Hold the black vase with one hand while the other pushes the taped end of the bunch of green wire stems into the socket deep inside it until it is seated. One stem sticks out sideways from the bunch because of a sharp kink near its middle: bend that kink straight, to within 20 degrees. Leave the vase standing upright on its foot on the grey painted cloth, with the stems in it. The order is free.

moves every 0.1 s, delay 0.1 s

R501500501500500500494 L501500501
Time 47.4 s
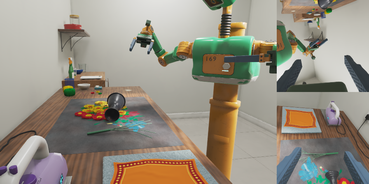C512 R503502501479550416402485516080e543514558 L574507407439507579421498439080e642508400

R496504498500503499500
R488512495501507498491
R478519491501512497500
R471525489501516496495
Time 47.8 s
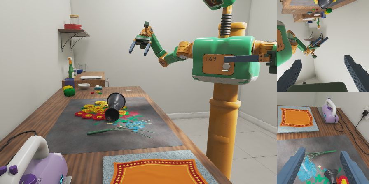C512 R499505500474551418403487523066e544515558 L574507408439507579421498439080e642508400

R470529487502518496500
R471531485502519496496
R473532483502519496500
R476533482502519496500e492496498
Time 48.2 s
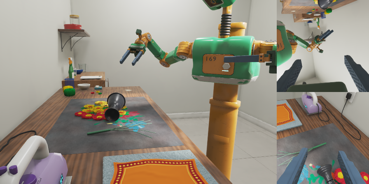C512 R487516494460555427410492543057e545516558 L574507408439507579421498439080e642508400

R479534479502519496500
R482535477502519496500
R487536475502518496500
R490537472501518496500
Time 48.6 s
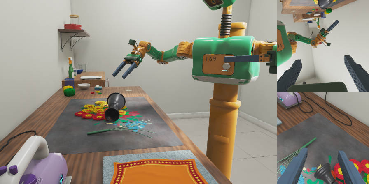C512 R476533483444561444428497569057e540512557 L574507408439507579421498439080e642508400

R492537470501518496500
R495537469501518496500
R497538468502518496500
R499538468502518496500
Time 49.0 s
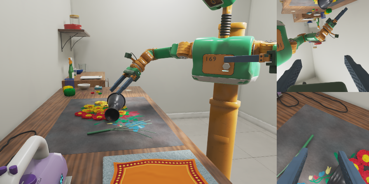C512 R472550470436566462448500586057e521507546 L574507408439508579421498439080e642508400

R501539466501517496500e463485425 Le499499500
R504538465501516497500
R507535467500514496500
R506527474500512497500
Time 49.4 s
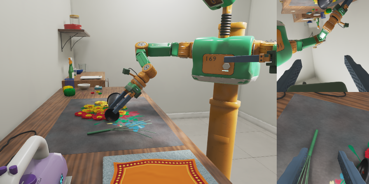C512 R473567455432571480471499596057e506501516 L574507407439507579421498439080e642507400

R504518484500507498500
R503507493
hold
hold
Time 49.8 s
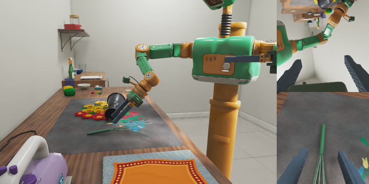C512 R474573449432572487480499598057e506504501 L574507407439507579421498439080e642507400

hold
R500500500500501500500
R499502500500501500493
R495507499
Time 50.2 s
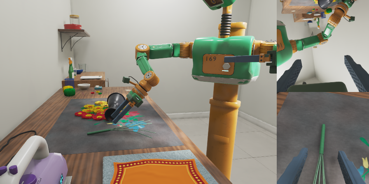C512 R474574449433573487481500598056e506504501 L574507407439507579421498439080e642507400

R490513498500500501493
R485518497
R484521497500500501495
R486518497
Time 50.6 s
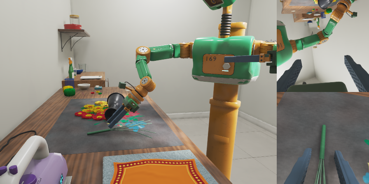C512 R470579448432572487481499598043e506507498 L574507407439507579421498439080e642507400

R489512498
R492508499
R495505500
R498503501
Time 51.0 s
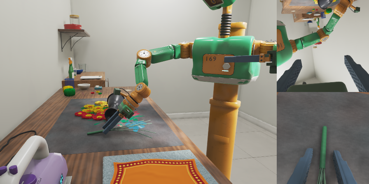C512 R464585446432572487481499598038e508511495 L574507407439507579421498439080e642507400

hold
hold
R501499501499500500462
hold
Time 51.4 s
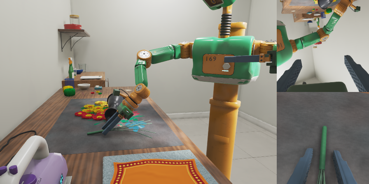C512 R464586446432572487481500598038e508511495 L574507407439507579421498439080e642507400

hold
hold
hold
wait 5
R501490501
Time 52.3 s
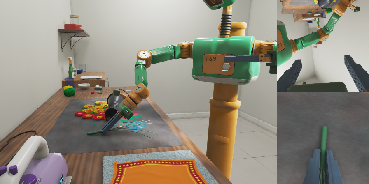C512 R464586446432572487481500598010e508511495 L574507407439507579421498439080e642507400

R502479501
R506471501499502497500e496481507
R510467499497504493500
R514473498496506489500
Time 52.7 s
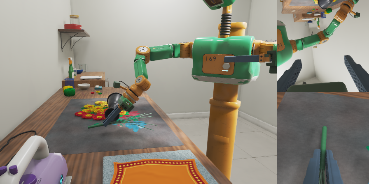C512 R466576446434574487482502598010e506507498 L574507407439507579421498439080e642507400

R517481498495507486500 L501500501
R519486497494508485500
R520488496493508485500
R520488496493507485500
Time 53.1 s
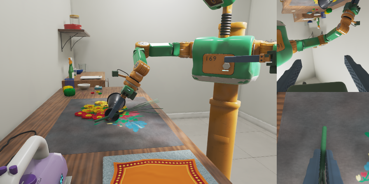C512 R473568445449585486494512599010e505500502 L574507407439507579421498439080e642507400

R520488496494507484500 L500500502500500500491
R520488496494507484500 L496499504501499496500
R520488496493507485500 L490498507503498492482
R520487496493507485500 L485498510504496488500
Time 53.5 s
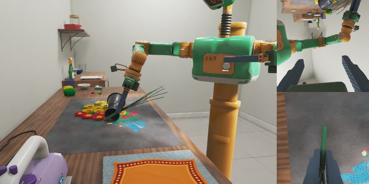C512 R481563443468593482508521597010e505498504 L573507408439509579421503438061e642507400

R520487496494507485500 L481498512505495486492
R521487495494507484500 L479498513506495485500
R521487495494508484500 L479498514506495485491
R520487495494508485500 L479499515507494485500
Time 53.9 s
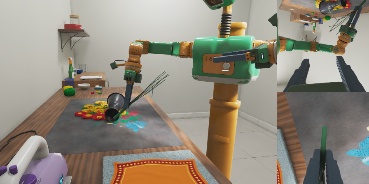C512 R490557441487596476524526594010e505497506 L564506413436516576428523435042e641505400

R520486495494507485500 L478499516507493485500
R520486496493507485500 L478500517507492486500
R521486496493507484500 L478501518508492486500
R520486495494507484500 L478502520509491488500
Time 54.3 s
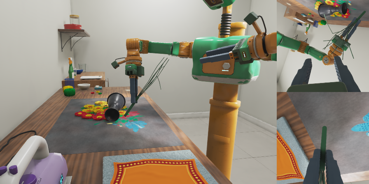C512 R498551439506594468540527587010e505496508 L554506420433523571442545432041e639502399

R520486494494507484500 L478501522511491489500
R520485495494507485500 L480501523512491491500
R520485495493507485500 L481501525513491492500
R521485494493507485500 L483500527514491494500
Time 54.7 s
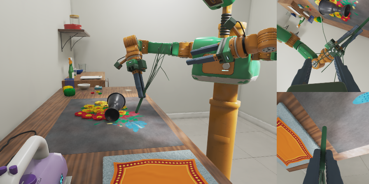C512 R507545437523588458555524580010e505497511 L544507429428522566459563434041e637501399

R520485495494507485500 L486500527515492496500
R517487496495506487500 L490500523514494497500
R513490496496505490500 L493500518511496498500
R508494498497502494500 L497500511506497499500
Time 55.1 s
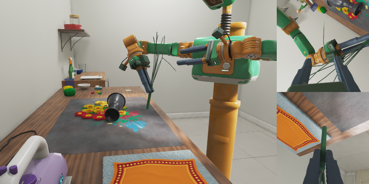C512 R514539434535578449567517573010e506498515 L538507439423514562470578445041e635503399

L500500504502499500500
R502499500
hold
hold
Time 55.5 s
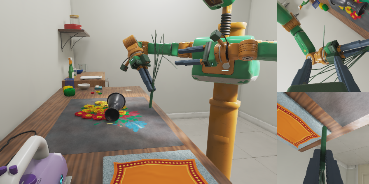C512 R515538434538576447568516572010e506498515 L537507441422512562471580447041e634503399

hold
L502499500
R502500500 L503499501
hold
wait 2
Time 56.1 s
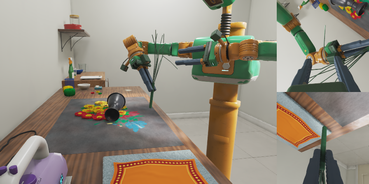C512 R515538434538576447568516572010e506498515 L538507441422512562471580447041e635503399

L498502503503500503500
L494504506506499506492
L488505510508499507500
L483505514509499507488
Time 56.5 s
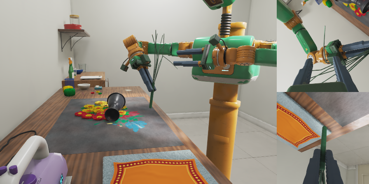C512 R515538434538576447568516572010e506498515 L535508443421504562467581452033e634507400

L482503515506499504500
L484500514
L489499511
L493499507
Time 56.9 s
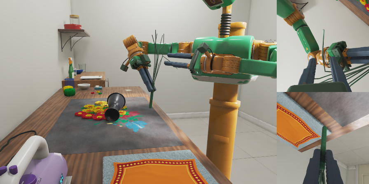C512 R515538434538576447568516572010e506498515 L527509449421496561463583458026e625515402

hold
L501500501
L502500501
L502500501500500500474
hold
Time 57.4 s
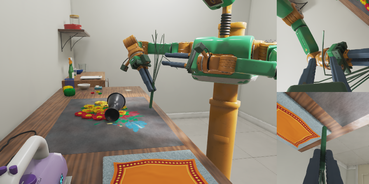C512 R515538434538576447568516572010e506498515 L526509450421496561463583457026e623515402

hold
hold
hold
hold
L502498501505499495500
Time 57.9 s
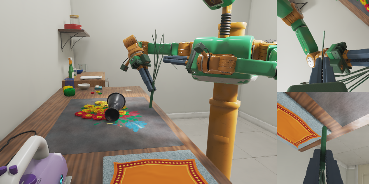C512 R515538434538576447568516572010e506498515 L526509450421497561464583457001e623515402

L503496502510498489500
L504496503512498486500
L504496503512499486500
L503496503512499486500
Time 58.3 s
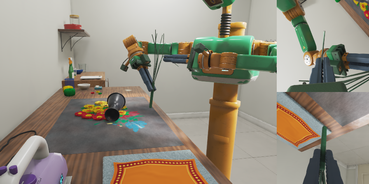C512 R515538434538576447568516572010e506498515 L526508450419500559477591467001e624509401

L503495502512498486500
L503495502512498486500
L503495502512499486500
L503496502512499486500
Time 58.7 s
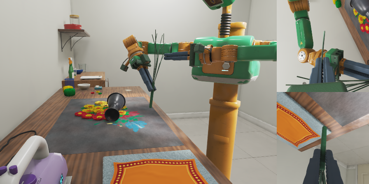C512 R515538434538576447568516572010e506498515 L527507451418508557498599484001e624500400

L503495502512498486500
L502495501512498486500
L502495501512498486500
L502496501512498486500
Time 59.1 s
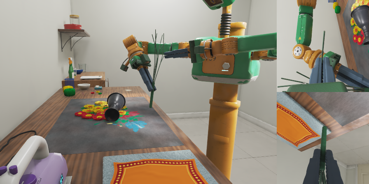C512 R515538434538576447568516572010e506498515 L527505452419515557520598503001e623490401

L502496501512498487500
L501495501512498487500
L501495501512498486500
L501496500512498486500
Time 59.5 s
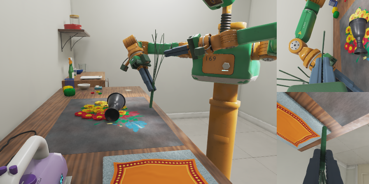C512 R515538434538576447568516572010e506498515 L527504452421522557540589521001e622483403

L500496500512498486500
L500496499512498487500
L500496499512498486500
L500497499512498486500
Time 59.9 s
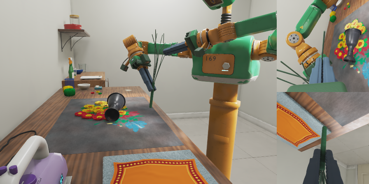C512 R515538434538576447568516572010e506498515 L526502451424528559555575535001e620476407

L500497499511498487513
L500498500507499493500
L501499500502499498500
hold
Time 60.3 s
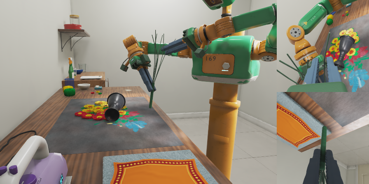C512 R515538434538576447568516572010e506498515 L525501451429532563568555549014e618472409

L503500499
L508497494
L513495488500500499513e511495501
Re500497499 L514498482500498495500e510491504
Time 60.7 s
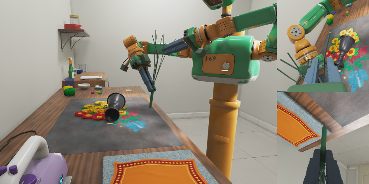C512 R515538434538576447568516572010e506498515 L527501450429532562567555549014e619472409

L510503478500496491511e504490506
L502509480500494487500
L494514484500494485510
L490517486500493485500
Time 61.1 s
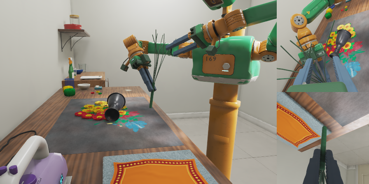C512 R515538434538576447568516572010e506497515 L530502441430540559571546553037e622467412

L489517486500493485511e479501508
L490516486501493485500e477505507
L492516487501493485506e477508507
L494514490500494487500e480509506
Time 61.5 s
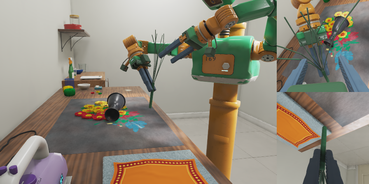C512 R515538434538576447568516572010e506497515 L525509435436555553574529560058e613467416

L495510492500495491500e484508504
L498505496500497495500e491505502
hold
hold
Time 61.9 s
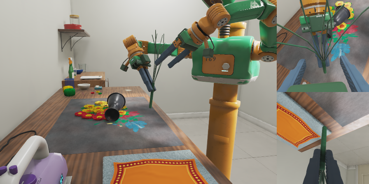C512 R515538434538576447568516572010e506497515 L522514431441564549574517565064e606470417

L493509507500500501483
L484519513500500500472e483516501
L483520514
L488514511
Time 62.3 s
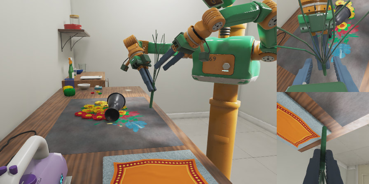C512 R515538434538576447568516572010e506497515 L519518434442565549574517565036e603473418

L495507507
hold
hold
L502500500500500500464
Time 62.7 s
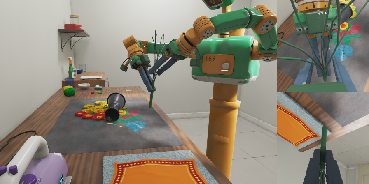C512 R515538434538576447568516572010e506497515 L515522437442565549574516566036e600475419

hold
hold
L502500501
hold
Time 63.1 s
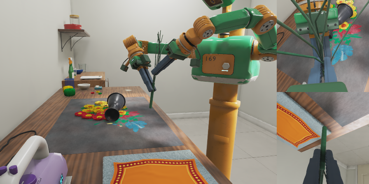C512 R515538434538576447568516572010e506497515 L515522437442565549574517566004e599476419

hold
R501499500500500500527
L503500501500500500500
hold
hold
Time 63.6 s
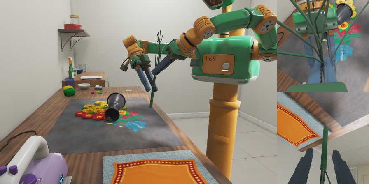C512 R515538434538576447568516572037e506497515 L515522437442565549574517566004e600475419

R500495504500500500503
R496487510
R489481518501502500511
R483480527502504500500
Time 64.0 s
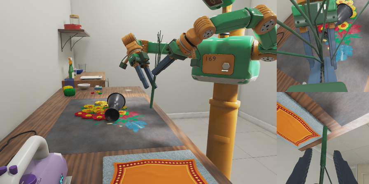C512 R513534437538576447568516572049e506497517 L515522437442565549574517566004e600475419

R479490534505508500512
R476507538508512500500
R474518540509515500508
R474522540510516500500
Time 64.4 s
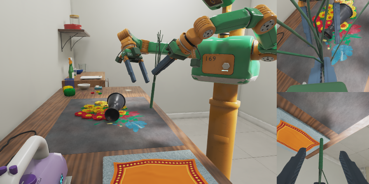C512 R503533451531580448577511562070e508496525 L515522437442565549574517566004e600475419

R474523541510516501500 L504495500501499500500
R475523542511516501500 L508487498502498499500
R475523542511516501500 L513478497502496498500
R475523541510516501500 L517472496503495497500
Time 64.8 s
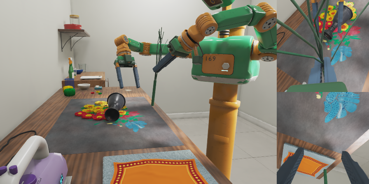C512 R491542468519587454590504543071e512499534 L517518436441564549572515568004e601474418

R475523542510516501500 L520468497505495497500
R474522543511517501500 L520466496505494497500e517487500
R474522542511517501500 L519467496504494497500
R474522542511516501500 L519467495505494497500
